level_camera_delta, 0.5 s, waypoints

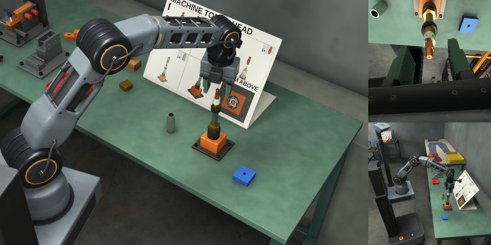R 122 1021 1156, 0 100 0, 95 0 -32, 51. Base. Camera 1261, 2 71 71, 100 -3 0

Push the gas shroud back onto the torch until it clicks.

R450460530500499500504 B501500500
